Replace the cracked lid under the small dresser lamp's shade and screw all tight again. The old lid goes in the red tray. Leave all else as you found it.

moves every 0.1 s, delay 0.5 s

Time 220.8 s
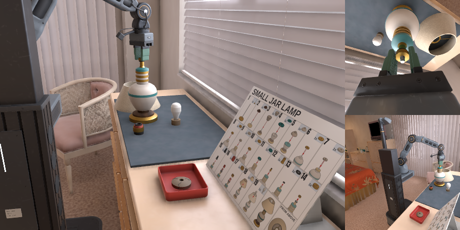C519 R467556584500600501444500583028e399478543

R499500500499560500500
R499500500500560500500
R500500500500561500500
R500500500500560501500
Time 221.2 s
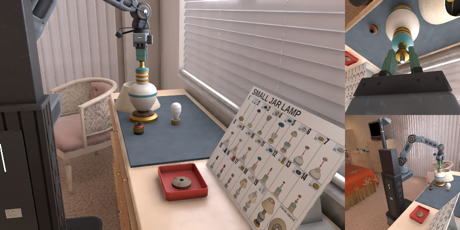C519 R467556584500600501529499596028e399478543

R500500500500560500500
R500500500500560500500
R500500500500560500500
R500500500500556500500
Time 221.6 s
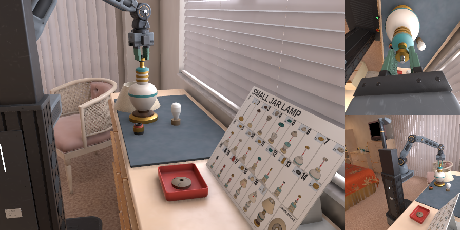C519 R467556584500600500593500536028e399478543

R500500500500535500500
R500500500500513500500
hold
hold
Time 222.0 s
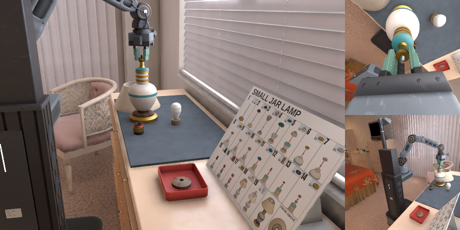C519 R467557584500600500586500450028e399478543

R500500500500499500510
hold
R500500500500500500500
hold
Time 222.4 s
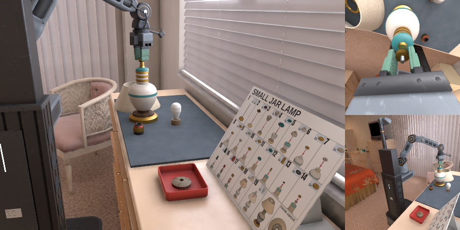C519 R467557584500600500566500425028e399478543

hold
hold
hold
hold
R500500500500496500500
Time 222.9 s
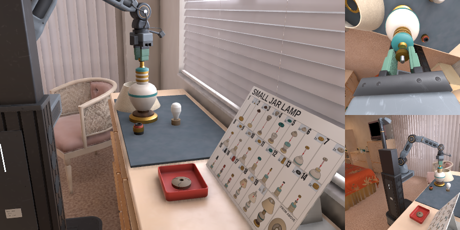C519 R467557584500600500566500425028e399478543

R500500500500478500500
R500500500500459500500
R500500500500450500500
R500500500500449500500
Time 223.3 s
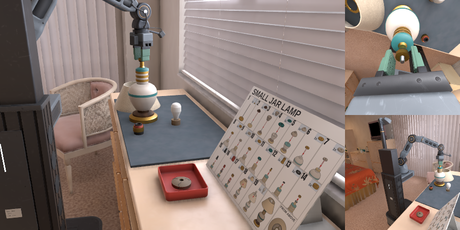C519 R467557584500600500566500425038e399478543

R500500500500448500500
R500500500500447500500
R500499500500448500500
R500499500500448500500
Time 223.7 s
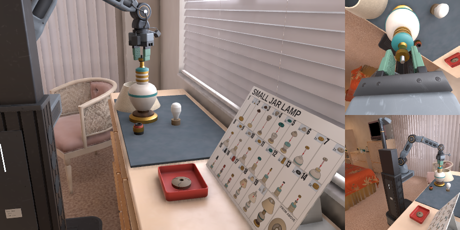C519 R467557584500600500595500468038e399478543

R500500500500448500500
R500500500500448500500
R500500500500447500500
R500500500500448500500
